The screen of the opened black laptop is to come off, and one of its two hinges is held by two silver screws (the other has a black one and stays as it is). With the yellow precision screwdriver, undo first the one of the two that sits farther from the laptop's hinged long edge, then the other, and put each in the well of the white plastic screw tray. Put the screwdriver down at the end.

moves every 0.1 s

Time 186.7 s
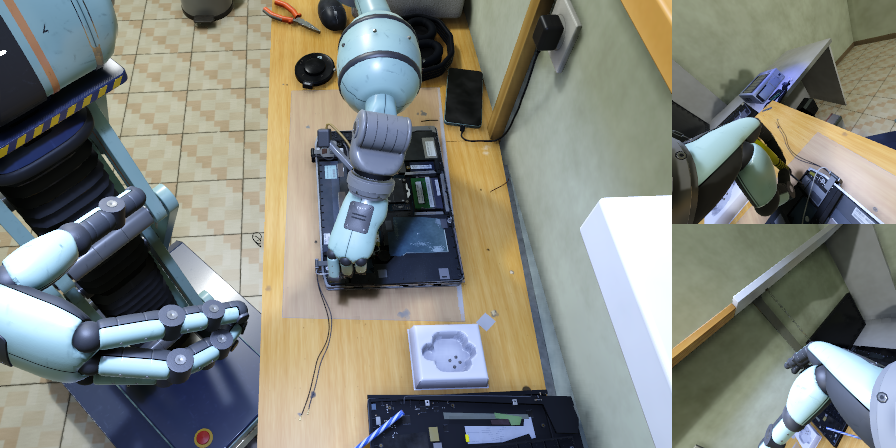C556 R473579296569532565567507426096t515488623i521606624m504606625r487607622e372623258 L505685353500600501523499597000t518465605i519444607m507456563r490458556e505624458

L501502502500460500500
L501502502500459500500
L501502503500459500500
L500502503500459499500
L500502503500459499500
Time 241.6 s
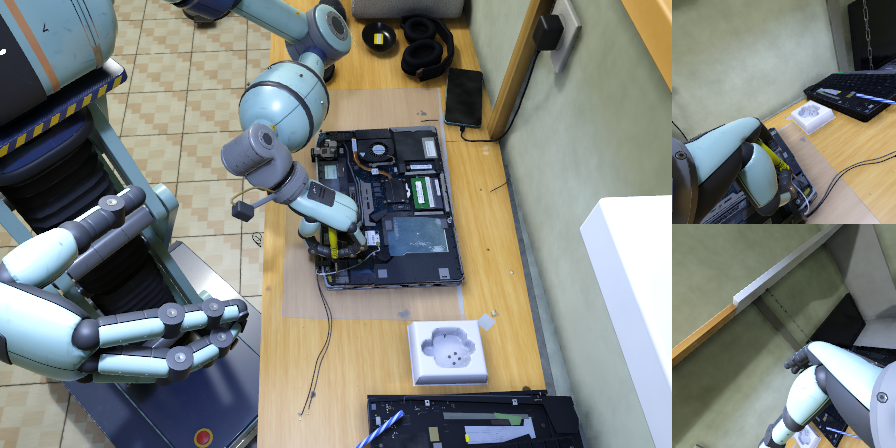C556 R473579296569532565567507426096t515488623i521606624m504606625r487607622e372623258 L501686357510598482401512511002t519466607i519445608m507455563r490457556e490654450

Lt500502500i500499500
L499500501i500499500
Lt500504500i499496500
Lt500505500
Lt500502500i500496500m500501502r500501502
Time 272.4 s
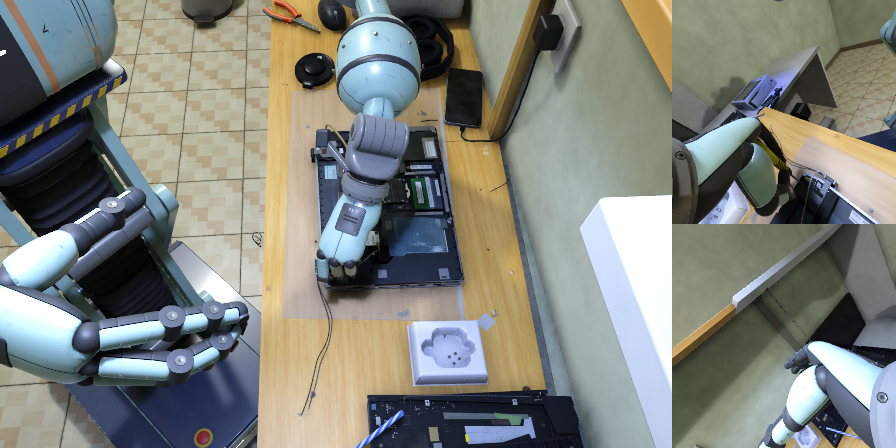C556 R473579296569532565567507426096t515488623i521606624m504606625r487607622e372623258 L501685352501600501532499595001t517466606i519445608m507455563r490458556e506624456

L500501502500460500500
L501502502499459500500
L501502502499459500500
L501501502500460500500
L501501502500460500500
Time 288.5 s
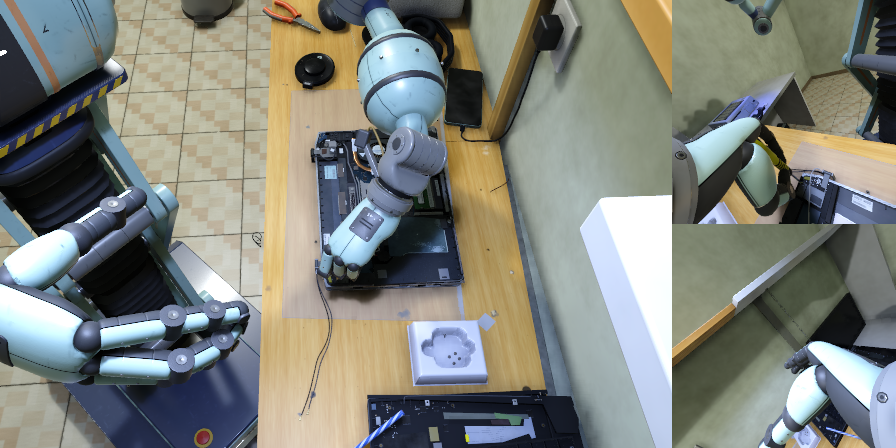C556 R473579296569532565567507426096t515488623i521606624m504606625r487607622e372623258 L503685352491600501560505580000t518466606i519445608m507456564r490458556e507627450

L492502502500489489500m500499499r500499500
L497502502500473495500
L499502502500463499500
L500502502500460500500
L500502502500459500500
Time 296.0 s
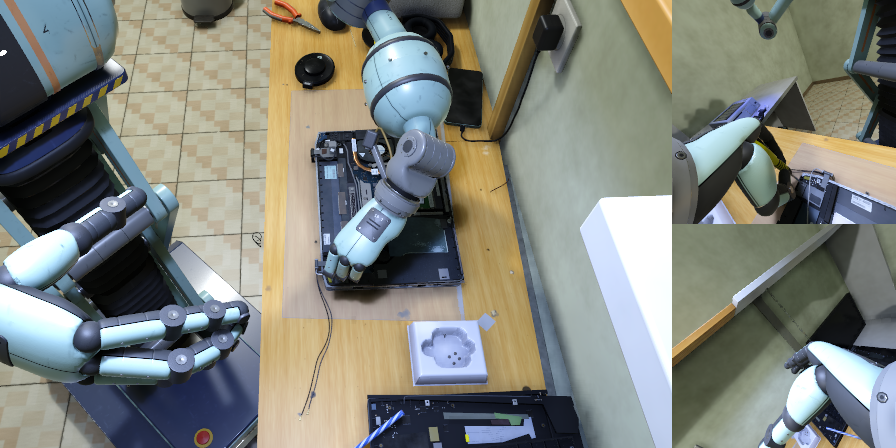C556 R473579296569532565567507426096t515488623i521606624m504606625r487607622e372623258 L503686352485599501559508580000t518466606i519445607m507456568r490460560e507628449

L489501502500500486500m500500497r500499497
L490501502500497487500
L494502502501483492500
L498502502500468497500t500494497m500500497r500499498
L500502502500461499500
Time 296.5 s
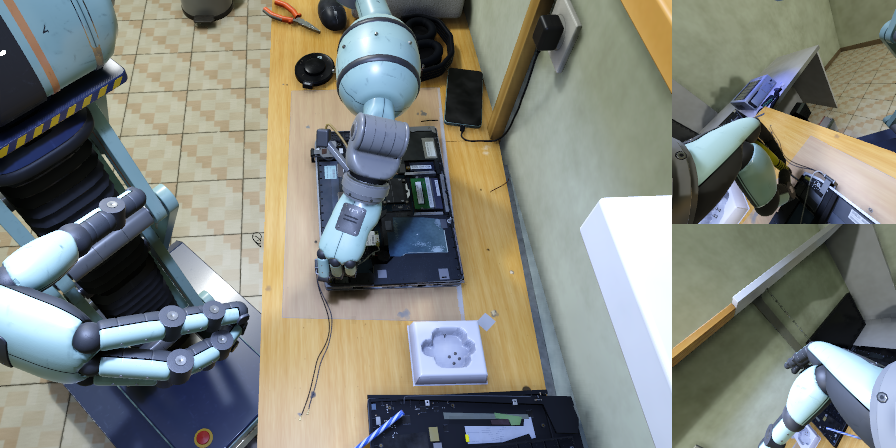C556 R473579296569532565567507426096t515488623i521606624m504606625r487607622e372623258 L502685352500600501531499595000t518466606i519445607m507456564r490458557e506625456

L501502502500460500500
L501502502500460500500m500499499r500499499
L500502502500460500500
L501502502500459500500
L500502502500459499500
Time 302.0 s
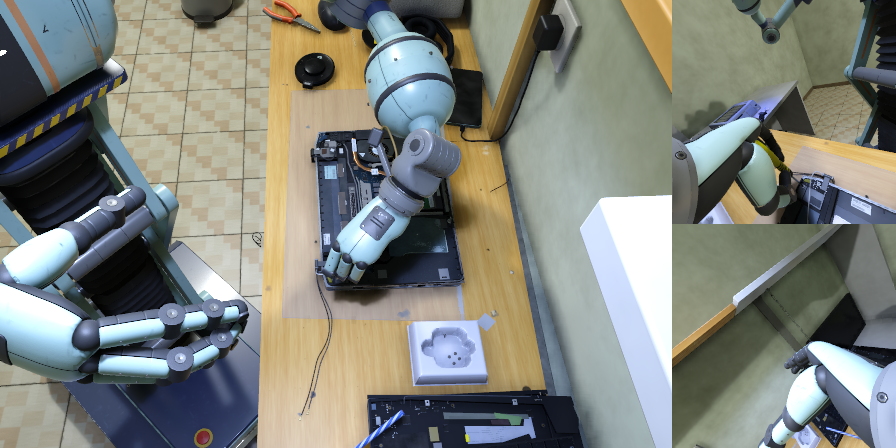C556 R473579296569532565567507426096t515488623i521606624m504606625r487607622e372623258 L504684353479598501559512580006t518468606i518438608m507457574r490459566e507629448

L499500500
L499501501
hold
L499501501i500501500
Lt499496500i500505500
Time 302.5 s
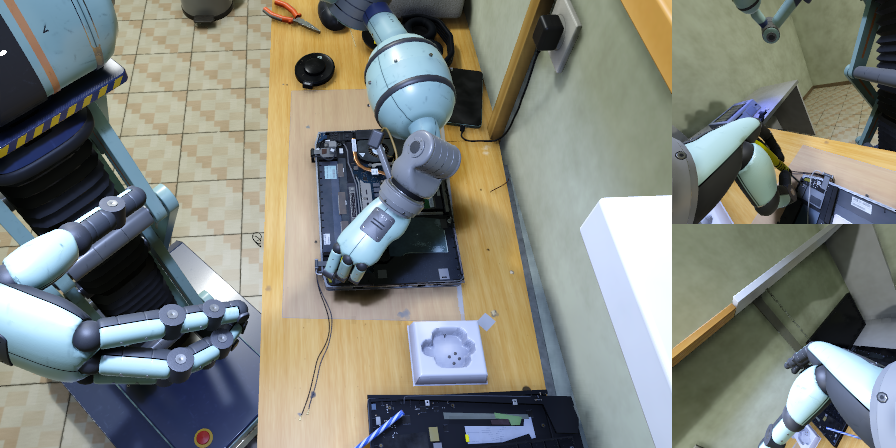C556 R473579296569532565567507426096t515488623i521606624m504606625r487607622e372623258 L504685352479598501559512580005t518468606i518439608m507457574r490459566e507629448

hold
Lt500496500i501505500
Lt500502500i501505500
Li500505500
L498500501t500499499i500502499
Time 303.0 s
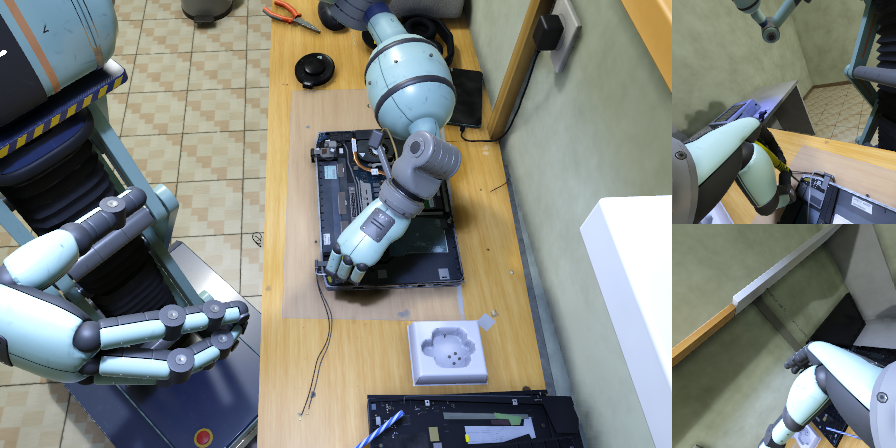C556 R473579296569532565567507426096t515488623i521606624m504606625r487607622e372623258 L504685352479598501559512580002t517468607i519445609m507457574r490459566e507629448

L499501501t500495497i500502497m500500498r500500498
Lt501492496i501503496m500500497r500500497
Lt501494497i501504497
L498500501t501494498i501506498m500500497r500500497
L498500501m500500497r500500497
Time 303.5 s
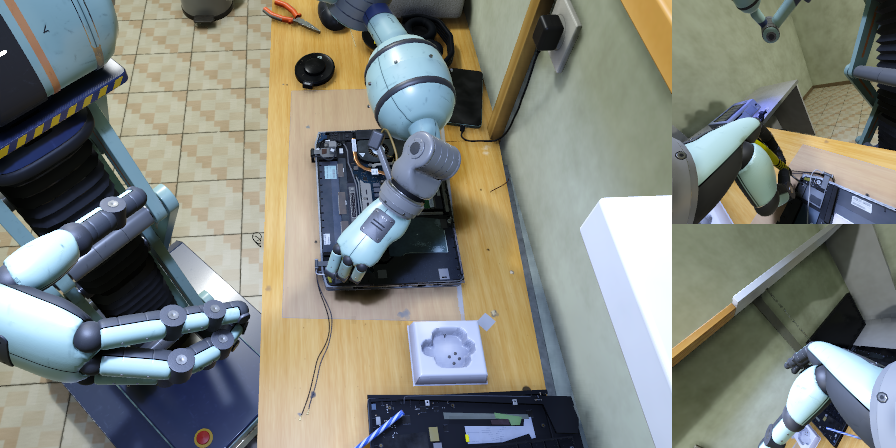C556 R473579296569532565567507426096t515488623i521606624m504606625r487607622e372623258 L504685352479598501559512580000t518466606i519444608m507457570r490459562e507629448

L499501501m500500497
Li501506497m500500497r500500497
hold
L495501502499500495500m500500497r500499497
L491500502499500489500
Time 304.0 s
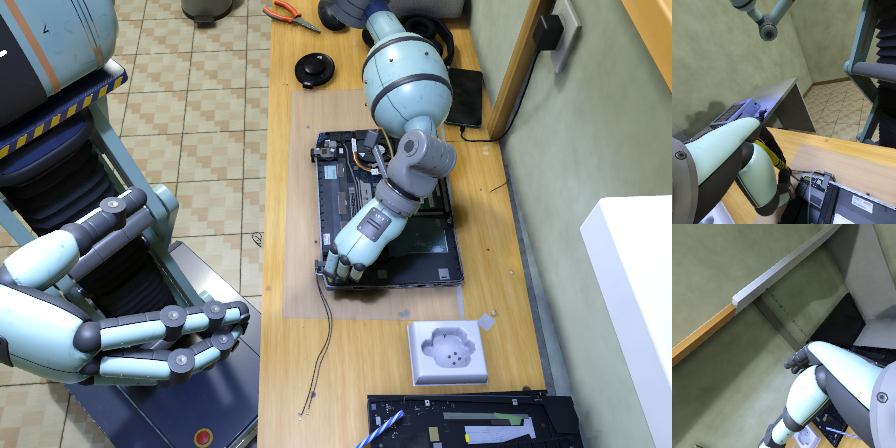C556 R473579296569532565567507426096t515488623i521606624m504606625r487607622e372623258 L503685352484599500560509580000t518466606i519445608m507456566r490459558e507629449

L490501502500499487500m500500497r500499498
L490501502500498487500
L493502502500486491500
L498502501501470496500m500499499r500499499
L500502502501462499500
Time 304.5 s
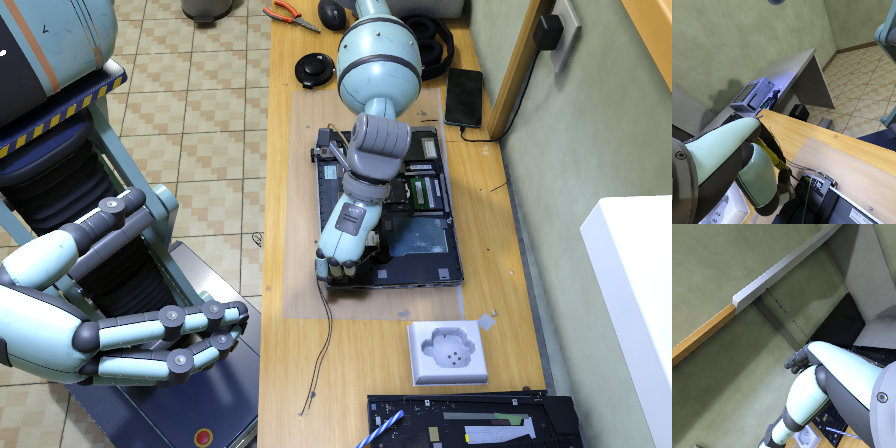C556 R473579296569532565567507426096t515488623i521606624m504606625r487607622e372623258 L501685352500600500541500591000t518466606i519445608m507456564r490458556e506625456

L500502502500460500500
L501502502500460500500
L501502502500460500500
L501502502500459500500
L500502503500459499500
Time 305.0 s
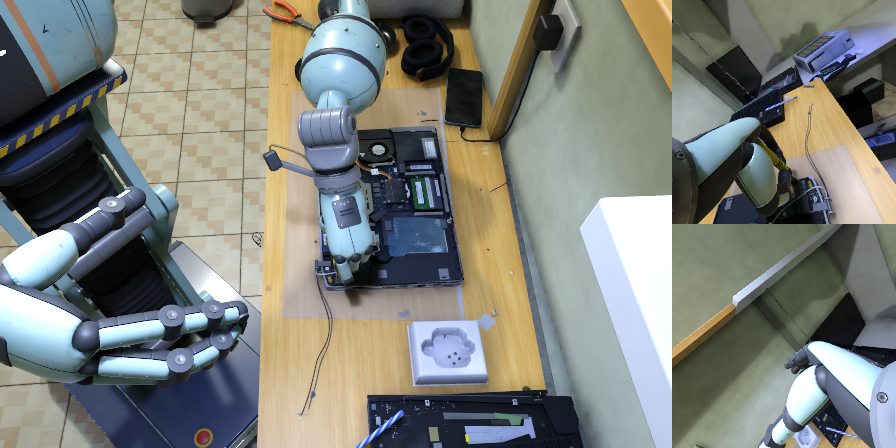C556 R473579296569532565567507426096t515488623i521606624m504606625r487607622e372623258 L502685353500600500461499592001t518466606i519445608m507455563r490457556e503629459

L500502503500459499500
L500502503500459499500
L500502503500460499500
L500502503500460500500
L500501503500459500500
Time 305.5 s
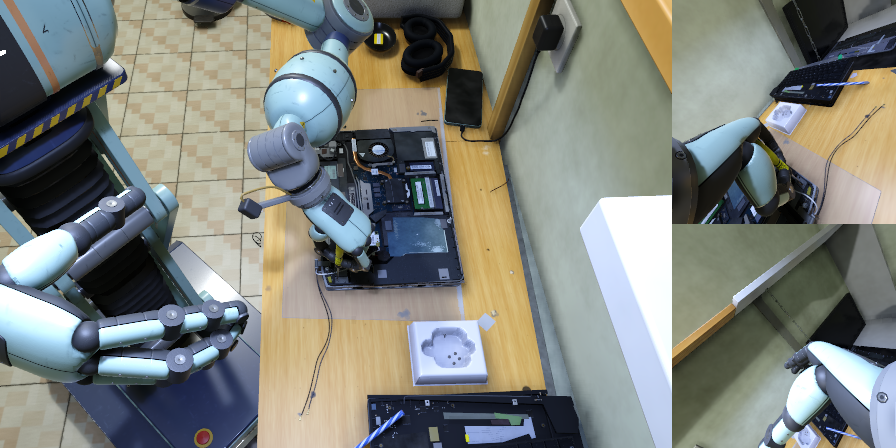C556 R473579296569532565567507426096t515488623i521606624m504606625r487607622e372623258 L503685354499600499408500540001t518466606i519445608m507455563r490457556e499644448

L499501503500462499500
L497502506495476497500
L495502508490491494500
L494502510489498493500
L495502510489500494500t500496498i501505497
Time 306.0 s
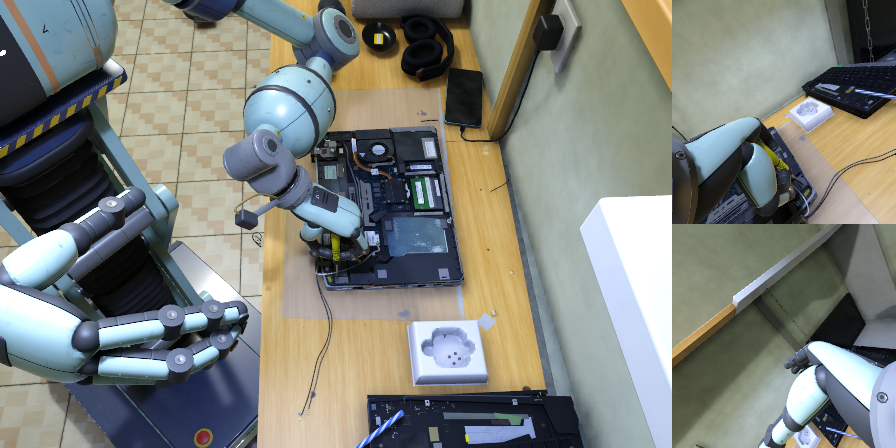C556 R473579296569532565567507426096t515488623i521606624m504606625r487607622e372623258 L502685356508599486401509511001t518466606i519445608m507455563r490457556e493652445

L497502506493500496500t500499499i500502499
Lt500501500i500499500
hold
Lt500502500i500499500
Li500499500
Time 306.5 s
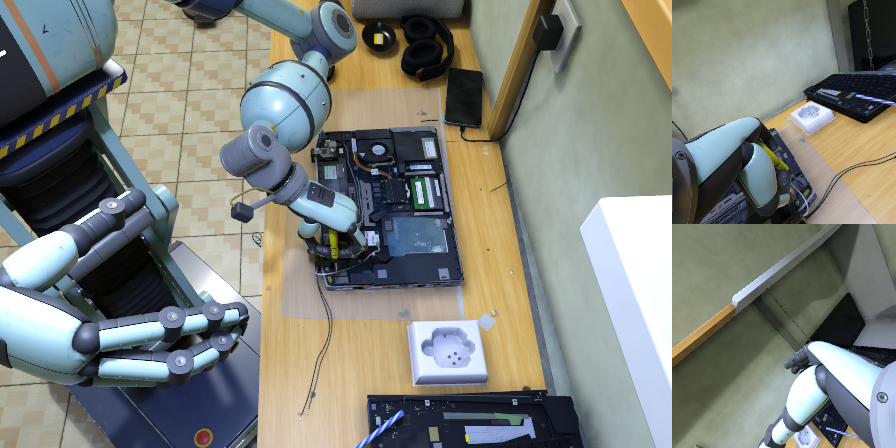C556 R473579296569532565567507426096t515488623i521606624m504606625r487607622e372623258 L501685357510598482401512510003t518467606i519443608m507455563r490457556e492652449

Lt500504501i499497500
Lt500504500
Lt500502500
L499498501t500499500i500499500
L499497501t500498500
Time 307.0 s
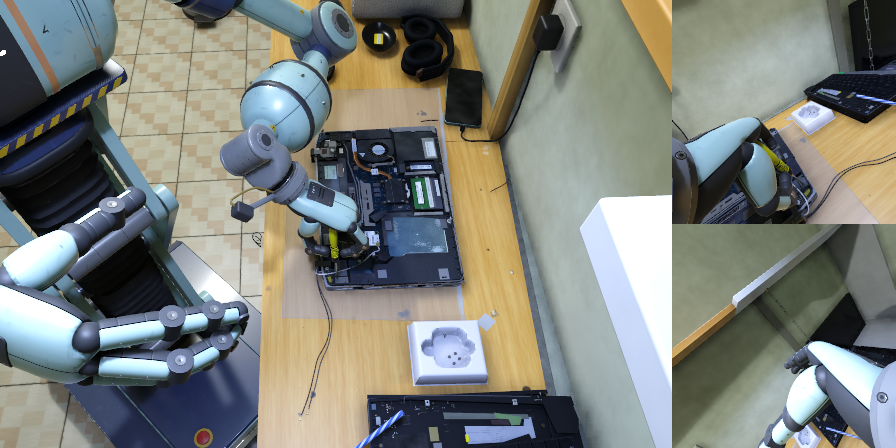C556 R473579296569532565567507426096t515488623i521606624m504606625r487607622e372623258 L501685357510598482401512510007t518470606i518440608m507455563r490457556e492652449

Lt500498500
Li500498500m500501504r500501503
Lm500501507r500501505
Lm500502507r500501506
L499499501m499500506r500501506
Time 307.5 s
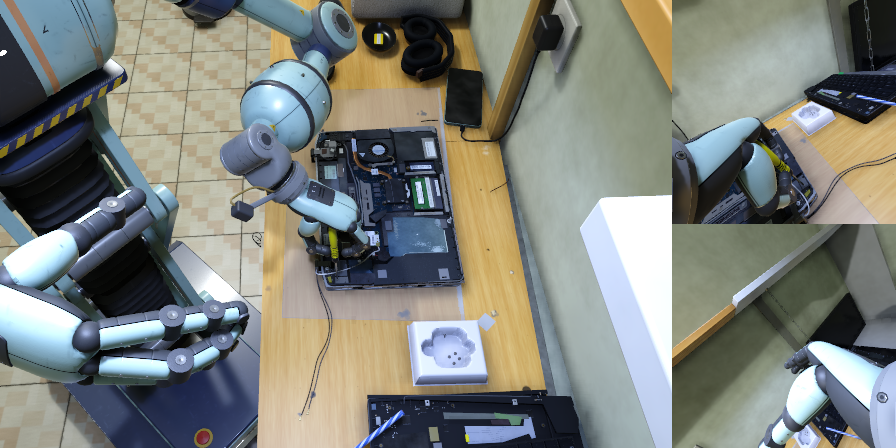C556 R473579296569532565567507426096t515488623i521606624m504606625r487607622e372623258 L501685357510598482401512510006t518469606i518438608m507457569r490458560e492652449

Lm499500504r500501505
L500499501499502500500m500499503
L501499501499517500500r500501502
L503500501500533500500
L504500501500541500500m500500501r500500501
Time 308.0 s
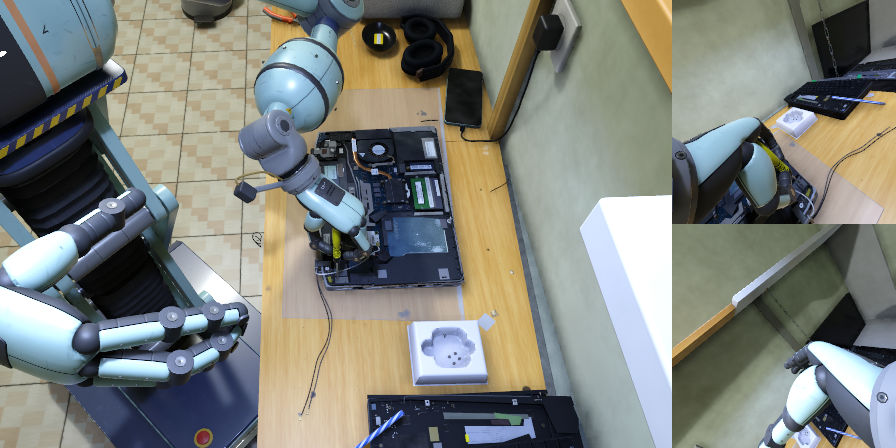C556 R473579296569532565567507426096t515488623i521606624m504606625r487607622e372623258 L502685356503598479410512542006t518469606i518438608m507456574r490460566e495644458

L504499501500544500500e509459530
L504499500500541501500
L503499499499536501500
L503498498499532500500
L502499498499529500500
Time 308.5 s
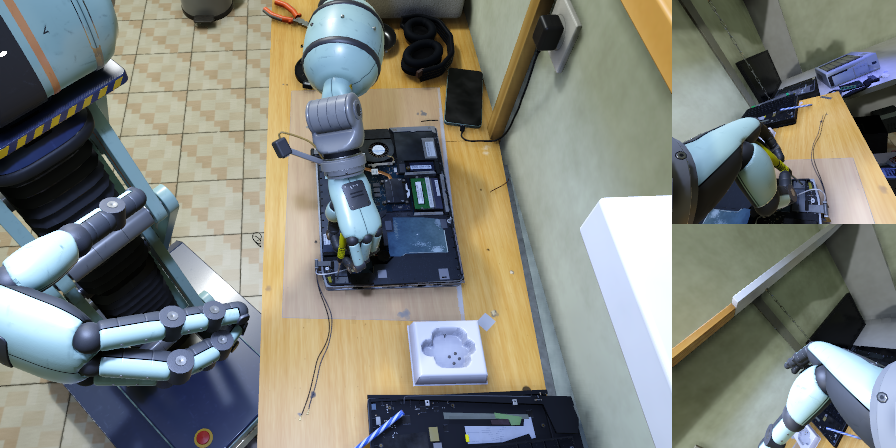C556 R473579296569532565567507426096t515488623i521606624m504606625r487607622e373623258 L504685355489598483459511590006t518469606i518438608m507457574r490460566e499624469

L501499499499526501500
L501499499499524500500
L500499498500524500500
L499499498500526500500
L498498497500527500500
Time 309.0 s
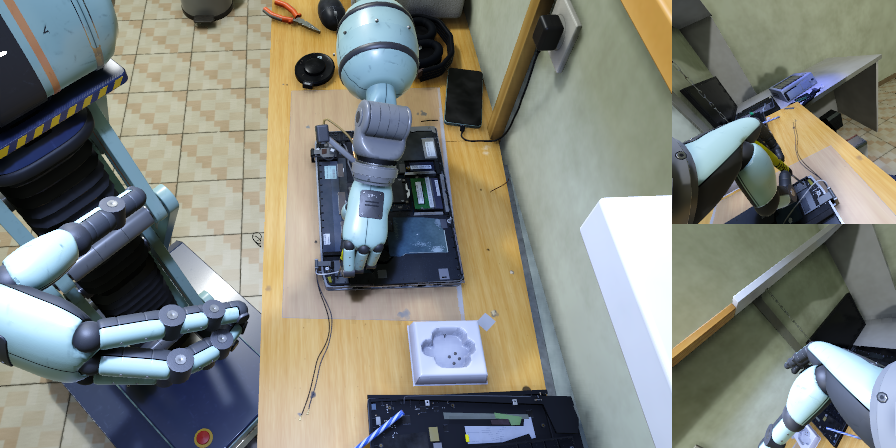C556 R473579296569532565567507426096t515488623i521606624m504606625r487607622e373623258 L505685354482598489505512599006t518469606i518438608m507457574r490460566e503620465

L498498497500527500500
L498498497499531500500e508524464
L498499496499539500500
L497499497500534500500
L498498498500517500500
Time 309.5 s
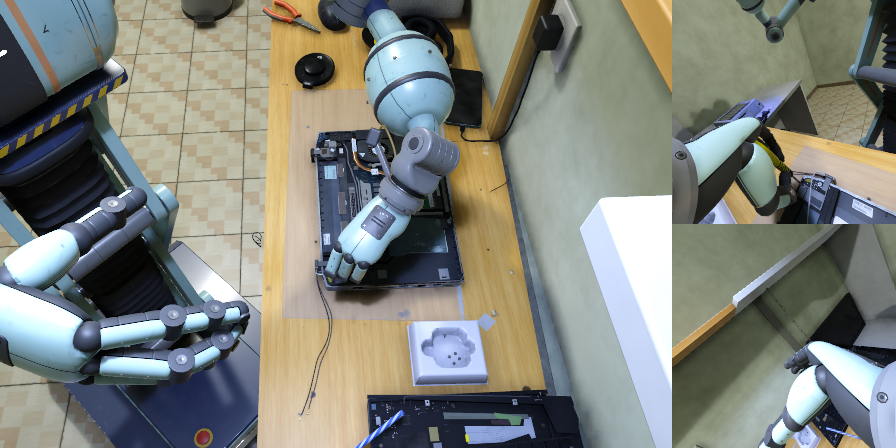C556 R473579296569532565567507426096t515488623i521606624m504606625r487607622e372623258 L504684352478598500558513580006t518469606i518438608m507457574r490460566e507628450

hold
hold
hold
hold
L499500501
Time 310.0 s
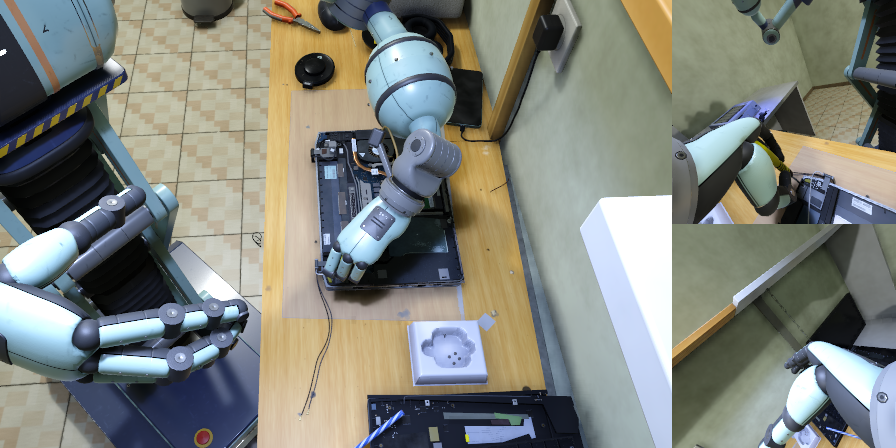C556 R473579296569532565567507426096t515488623i521606624m504606625r487607622e372623258 L504684352479598501559512580006t518469606i518438608m507457574r490460566e507629448

hold
L499501501
hold
L499501501
L499501501t500496500i500504500
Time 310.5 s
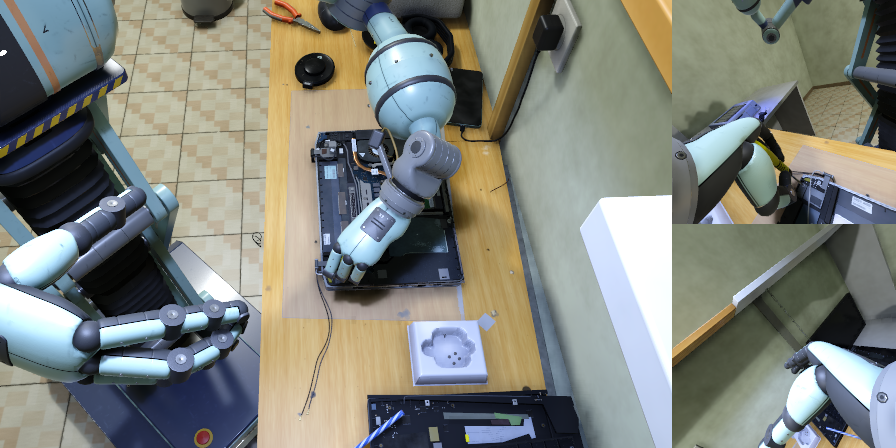C556 R473579296569532565567507426096t515488623i521606624m504606625r487607622e372623258 L504685352479598501559512580006t518469606i518438608m507457574r490460566e507629448

Lt500495500i501505500
Li501505500
Lt500502500i501505500
Li500505500
Lt500501499i500501499
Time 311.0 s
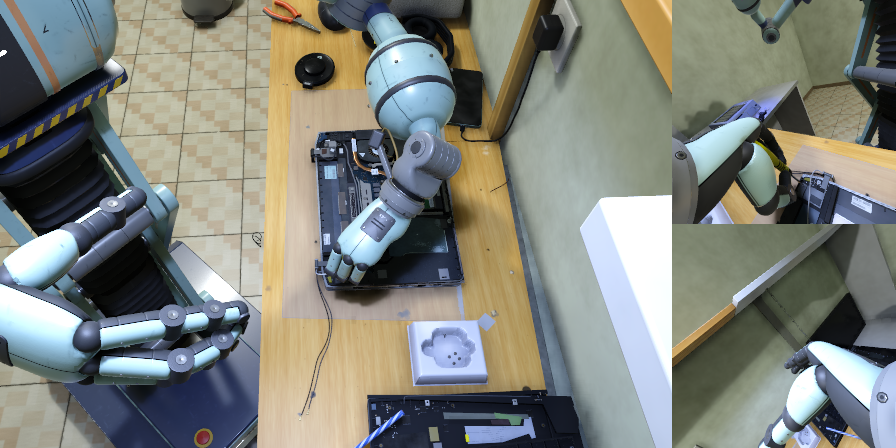C556 R473579296569532565567507426096t515488623i521606624m504606625r487607622e372623258 L504685352479598501559512580002t518469607i519445608m507457574r490460566e507629448

Lt500496498i500501498m500500499r500500499
L499501501t500493497i500503497m500500497r500500497
Lt501493497i501504497
L499501501i501505498m500500497r500500497
Lm500500497r500500497
Lm500500497
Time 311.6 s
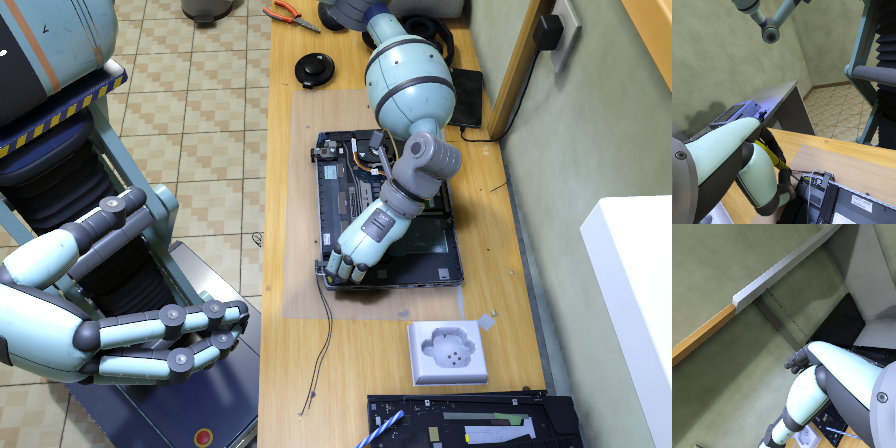C556 R473579296569532565567507426096t515488623i521606624m504606625r487607622e372623258 L504686352479598501559512580000t518466606i519444607m507456570r490460562e507629448

L496500501500500496500t500495498i501506497m500500497r500500497
L492500501500500490500
L489501501500499487500m500500497r500499497
L489501502500499486500
L492501502500489490500
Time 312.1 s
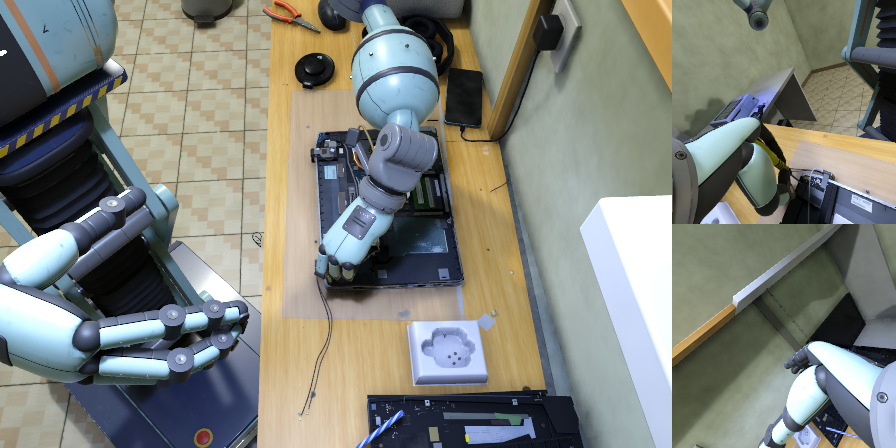C556 R473579296569532565567507426096t515488623i521606624m504606625r487607622e372623258 L502685352496600501560502580000t518466606i519445608m507456566r490459558e507627451

L497502501500473495500m500500497r500499498
L500502502500463499500
L500502502500460500500
L500502502500460500500m500499499r500499499
L500501502500460500500
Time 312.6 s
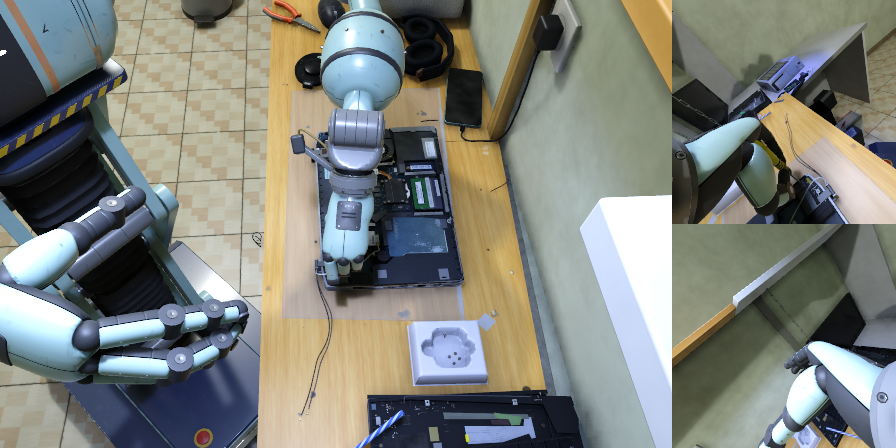C556 R473579296569532565567507426096t515488623i521606624m504606625r487607622e372623258 L502685352500600501508499600000t518466606i519444608m507456563r490458556e504625459

L501502502500459500500
L501502502500459500500
L501502503500459500500
L500501503500459499500
L500501503500460499500
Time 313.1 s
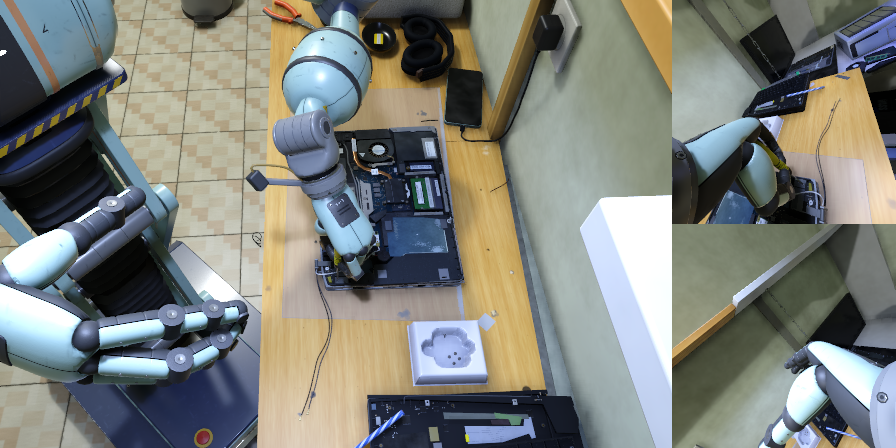C556 R473579296569532565567507426096t515488623i521606624m504606625r487607622e372623258 L502685353499600500431499573001t518466606i519444608m507455563r490457556e501637455

L500502502500460499500
L500502503500460499500
L499501503500460499500
L498501505496473498500
L496502507491489495500
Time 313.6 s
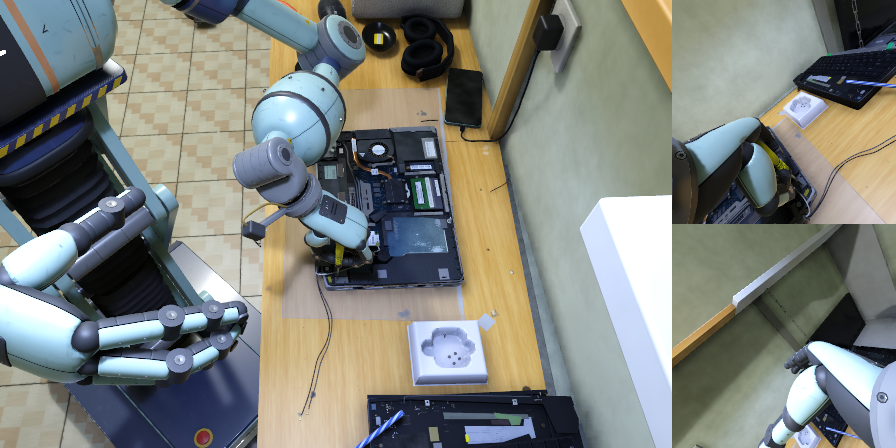C556 R473579296569532565567507426096t515488623i521606624m504606625r487607622e372623258 L502685354501600497401501514001t518466606i519445608m507455563r490457556e495652440

L495502510489497493500
L495502511488500493500i501505497
L497502507492500496500t500498499i500502499
L498501503497500498500t500501500i500499500
hold
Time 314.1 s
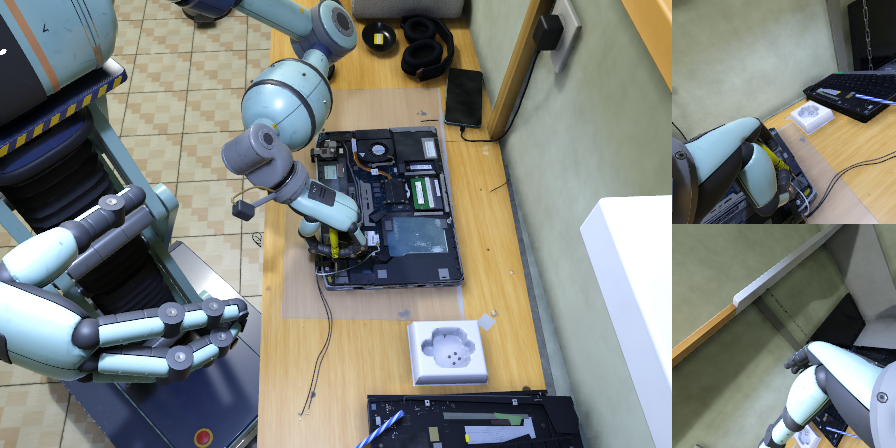C556 R473579296569532565567507426096t515488623i521606624m504606625r487607622e372623258 L501685357509598481401512511001t518466606i519444608m507455563r490457556e492651450

Lt500501500i500499500
Lt500501500i500499500
Lt500503500i500497500
Lt500504501
Lt500503500
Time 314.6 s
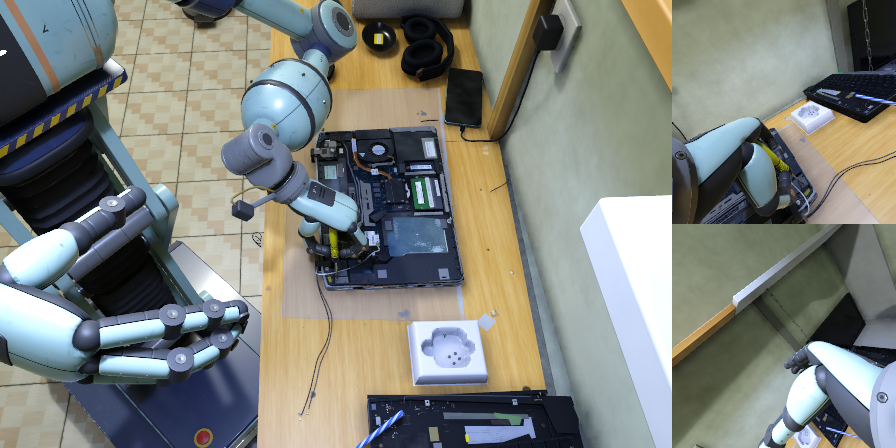C556 R473579296569532565567507426096t515488623i521606624m504606625r487607622e372623258 L501685357510598481401512511006t518469606i519441608m507455563r490457556e492651450

L499499500t500501500
L499497500t500498500
Lt500498500
Lm500500501
Lt500499500i499498500m500501505r500502505
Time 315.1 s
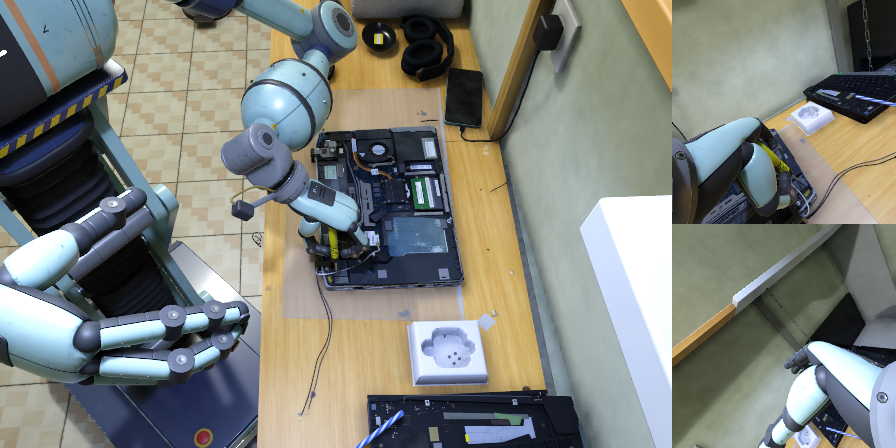C556 R473579296569532565567507426096t515488623i521606624m504606625r487607622e372623258 L501685357510598481401512511006t518469606i519440608m507455564r490457556e492651449

Lm500500506r500503506
L499499501i499498500m500500506r500503507
Lm500500506r500501506
L499499502m500501504
L501499502500514500500m500501503
